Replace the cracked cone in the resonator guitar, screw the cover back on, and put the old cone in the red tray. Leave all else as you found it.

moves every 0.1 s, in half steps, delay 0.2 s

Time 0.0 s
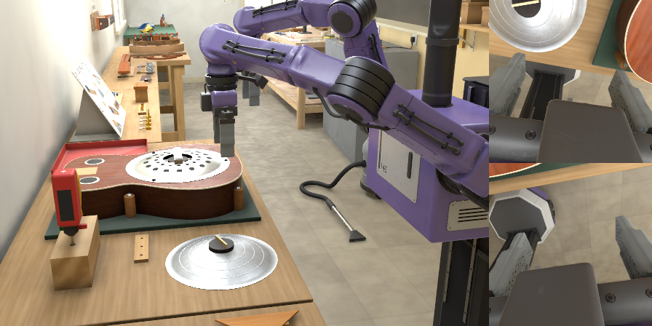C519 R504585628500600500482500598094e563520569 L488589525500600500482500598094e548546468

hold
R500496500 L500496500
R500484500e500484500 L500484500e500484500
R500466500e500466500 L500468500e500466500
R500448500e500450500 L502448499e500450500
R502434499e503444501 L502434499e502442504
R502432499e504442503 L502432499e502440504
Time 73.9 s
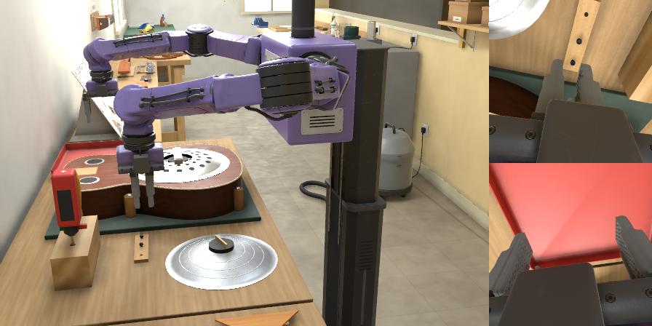C519 R387608669500600500401500484094e463548705 L444615517500600500403500478018e517545478

L487480634500488500500
L486492639502488499500
L485498642502488499500e415494561
L484500640502490499500
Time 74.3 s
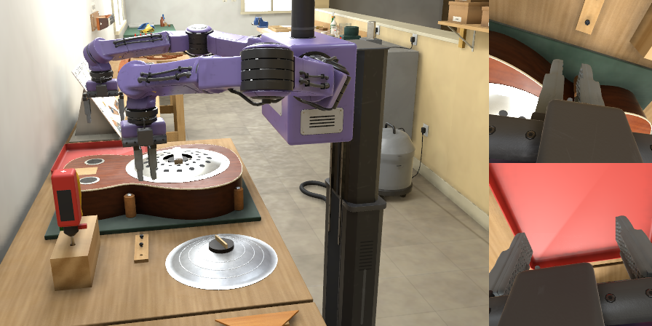C519 R387608669500600500401500484094e463548705 L443607535500600499404500471018e510540482

L483500643500490500500
L483500643501490502500
L483502643501488502500
L483502643503488501500
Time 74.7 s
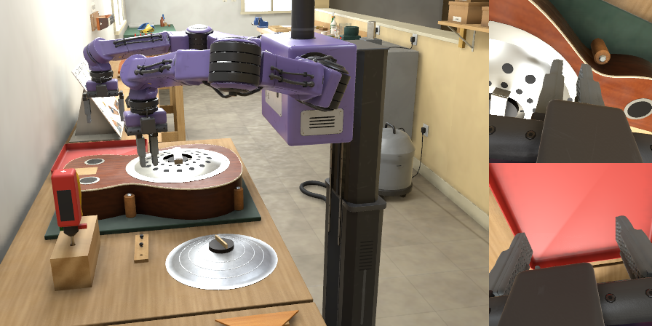C519 R387608669500600500401500484094e463548705 L440607557501600499406500465018e496538493

L482500641503488501500
L482500641503488501500
L483500643501488502500
L482500641501488502500
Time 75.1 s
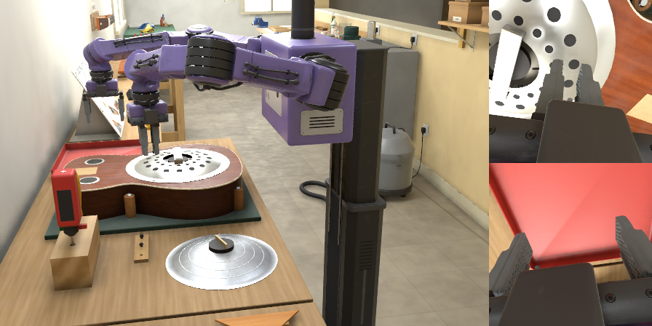C519 R387608669500600500401500484094e463548705 L438607580500600500409500459018e483538509

L483500638501490502500
L485506626501490502500
L488518601
L491530573503494501500
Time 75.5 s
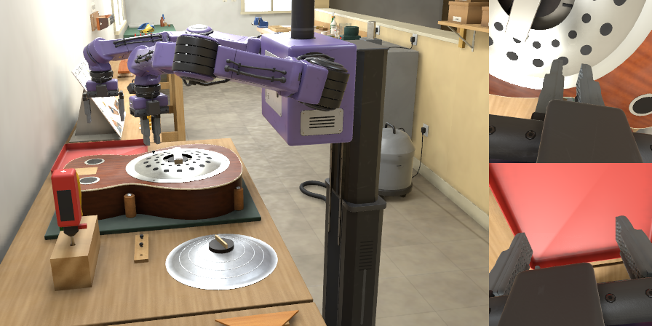C519 R387608670500600500401500484094e463548705 L435607603500600499411500454018e475539528

L492536540
L496532518
hold
hold
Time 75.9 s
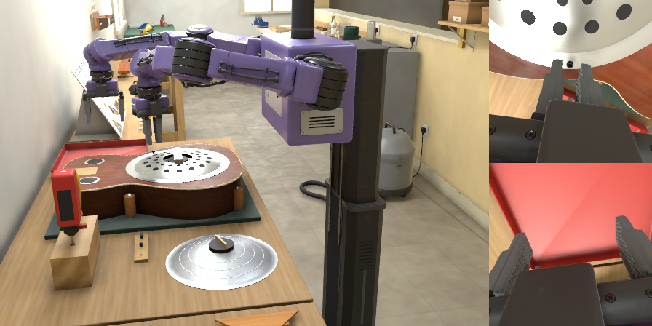C519 R387608670500600500401500484094e463548705 L434611615500600500413500451018e473543541

L500502500
hold
hold
L499506498498500501500
L499512498
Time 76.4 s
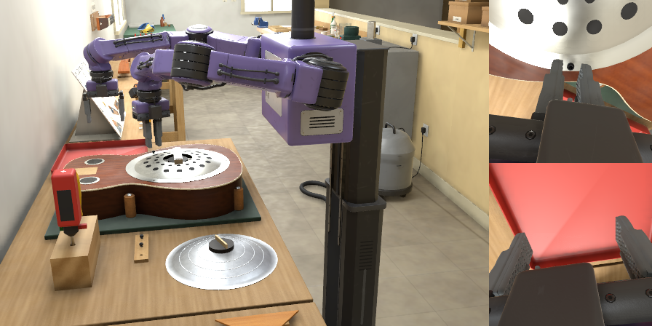C519 R387608670500600500401500484094e463548705 L434613615500600500413500451018e472544541

L499518498
L499522498
L502522499
L502520499
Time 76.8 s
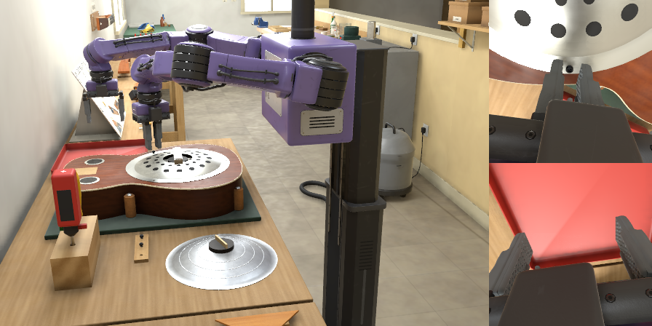C519 R387608670500600500401500484094e463548705 L433615615500600500413500451018e472545542

L502514499
hold
hold
L500500500500500500482
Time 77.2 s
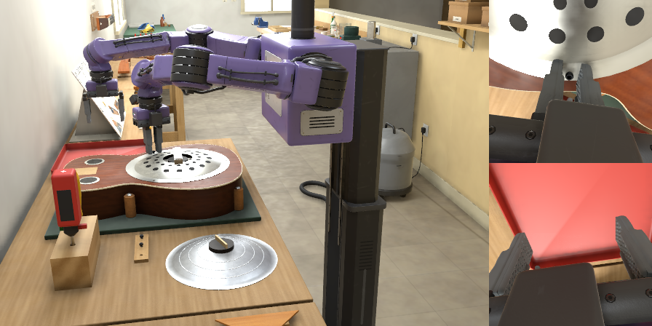C519 R387608669500600500401500484094e463548705 L433618615500600500413500451018e472547542

hold
hold
hold
hold
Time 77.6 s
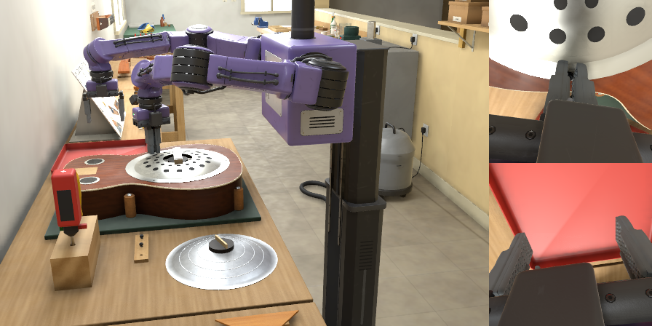C519 R387608670500600500401500484094e463548705 L433618615500600500413500451008e472547542

hold
L500488500
L500474500500502500500
L499448498
L501430493500504500500
L505430475500506500500
R502498499 L507442453500508500500
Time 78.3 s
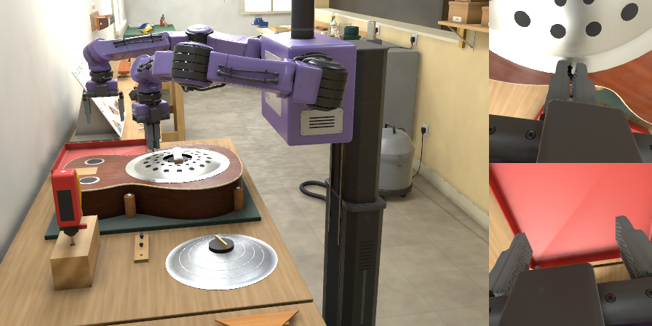C519 R387608670500600500401500484094e463548705 L433613614500600500413500451008e472545542

R501490497 L510466417499510498500
R505480493 L514484390499510498500
R517476477 L517496366499512498500
R533480460500500500460 L520500358499512498500
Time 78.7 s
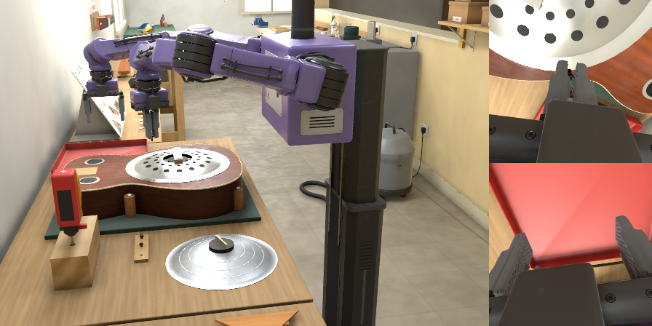C519 R387607670500600500401500484094e463548705 L434605607499600500410499455008e474539535

R554486435500500500460 L520500354499512498500
R570492418500500500460e510488510 L520500354500512500500
R583498404e508486507 L521500353500512500500
R588500397e502488499 L520500351500514500500
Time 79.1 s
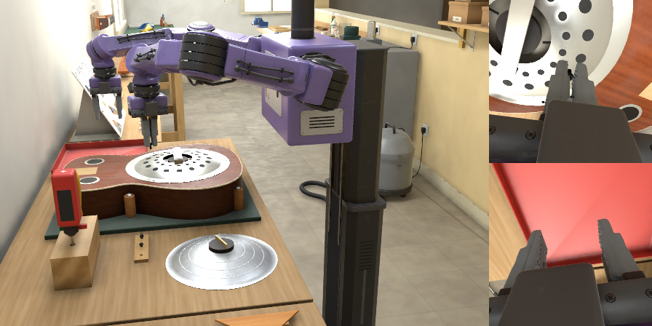C519 R392604663500600500401500484050e464546706 L437604584500600500408500461008e480537516

R590500393e499486494 L520500351499512498500
R592500392e494482485 L519500352499512498500
R592500392e491480478 L519502352499512498500
R593500394e486480469 L519500352497514499500
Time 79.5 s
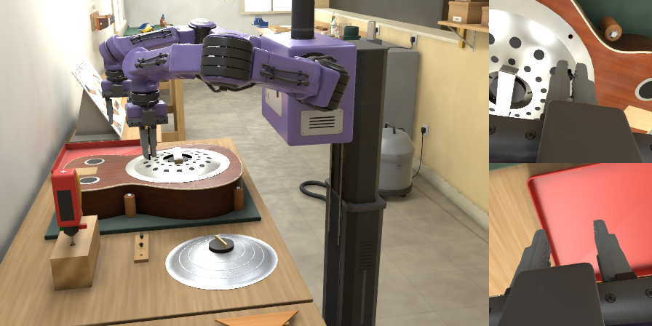C519 R406604646499600500401499484050e465544706 L440604560499600500405500468008e492537498

R590498393e482480462 L519500352497514499500
R592500392e480478454 L519500352497514499500
R590500393e478476446 L519504352499512498500
R590500393e477478440 L518510355500512500500
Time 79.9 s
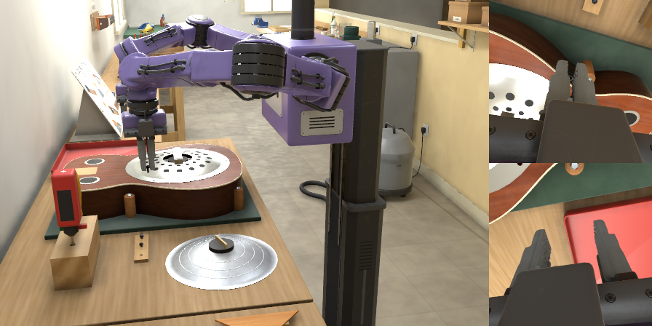C519 R421604629499600500401500484050e463540702 L443604537500600500403500475008e506538485

R591500395e478478433 L514530364500510500500
R591500395e478478425 L508556378499510498500
R590500396e480478420 L499590408
R586500398e483478412 L491614437
